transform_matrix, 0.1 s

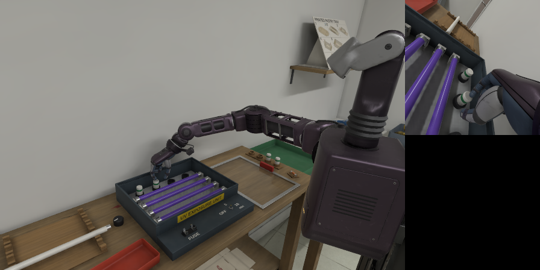R 622 -150 63, 4 3 -100, 71 70 5, 14, tips 12 20 105, 13 57 104, 6 36 62, -8 34 56, -18 33 50. Base. Camera 149 582 591, 36 -85 -38, -91 -40 4
matrix: -0.705 0.708 0.037 0.622 0.709 0.705 0.028 -0.150 -0.006 0.046 -0.999 0.063; gripper: 0.014; thumb: 0.012 0.020 0.105; index: 0.013 0.057 0.104; middle: 0.006 0.036 0.062; ring: -0.008 0.034 0.056; little: -0.018 0.033 0.050
base: 0.000 0.000 0.000

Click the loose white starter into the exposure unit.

matrix: -0.709 0.705 0.001 0.619 0.705 0.709 0.002 -0.153 0.001 0.002 -1.000 0.042; gripper: 0.017; thumb: 0.012 0.019 0.105; index: 0.014 0.063 0.106
